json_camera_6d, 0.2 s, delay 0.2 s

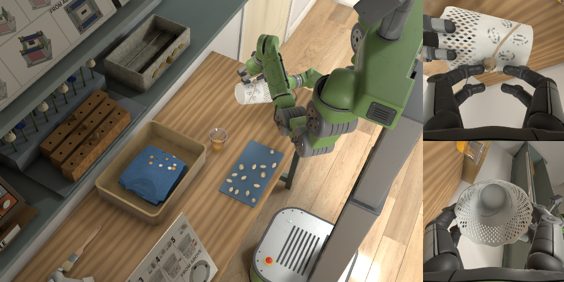R 227 -226 2028, -89 23 -40, 36 -20 -91, 112, tips 19 -65 147, 18 64 147, -18 64 147, -18 -62 147. L 165 -265 1967, -17 33 93, -90 33 -28, 29, tips 18 22 131, 18 -22 131, -18 -22 130, -18 21 131. Base. Camera 1606, 3 -62 -78
{"right": {"position": [0.227, -0.226, 2.028], "rotation": [0.289, 0.953, -0.092, 0.358, -0.196, -0.913], "gripper": 0.112, "thumb": [0.019, -0.065, 0.147], "index": [0.018, 0.064, 0.147], "middle": [-0.018, 0.064, 0.147], "ring": [-0.018, -0.062, 0.147]}, "left": {"position": [0.165, -0.265, 1.967], "rotation": [0.404, 0.882, -0.244, -0.899, 0.333, -0.284], "gripper": 0.029, "thumb": [0.018, 0.022, 0.131], "index": [0.018, -0.022, 0.131], "middle": [-0.018, -0.022, 0.130], "ring": [-0.018, 0.021, 0.131]}, "base": [0.000, 0.000, 0.000]}

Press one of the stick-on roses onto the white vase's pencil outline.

{"right": {"position": [0.227, -0.226, 2.028], "rotation": [0.287, 0.953, -0.092, 0.360, -0.197, -0.912], "gripper": 0.097, "thumb": [0.018, -0.034, 0.150], "index": [0.018, 0.021, 0.148], "middle": [-0.017, 0.025, 0.148], "ring": [-0.018, -0.027, 0.148]}, "left": {"position": [0.169, -0.270, 1.965], "rotation": [0.404, 0.882, -0.244, -0.899, 0.333, -0.285], "gripper": 0.028, "thumb": [0.018, 0.022, 0.131], "index": [0.018, -0.023, 0.130], "middle": [-0.018, -0.022, 0.130], "ring": [-0.018, 0.022, 0.131]}, "base": [0.000, 0.000, 0.000]}
